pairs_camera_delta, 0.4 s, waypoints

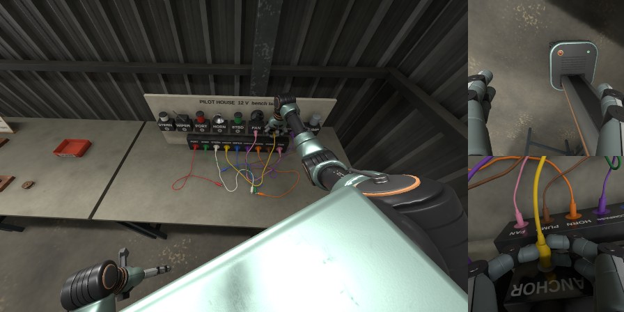R 217 -109 860, 1 51 86, -99 -14 10, 7, tips 0 -15 128, 12 8 130, -12 11 130. L -302 413 524, 1 59 80, 93 -29 20, 126, tips 0 75 145, 12 -74 147, -12 -74 147. Base. Head -26 53. Camera 799, 0 -60 -80

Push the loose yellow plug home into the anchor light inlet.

R: position x=+1 y=-13 z=+6 rotation rx=-0.3 ry=+0.7 rz=+0.6 grip=-7 thumb thumb_x=+0 thumb_y=+22 thumb_z=-17 index index_x=+0 index_y=-20 index_z=-14 middle middle_x=+0 middle_y=-17 middle_z=-12 | L: position x=+0 y=+1 z=-1 | base forward=+0 left=+0 turn_left=+0.0
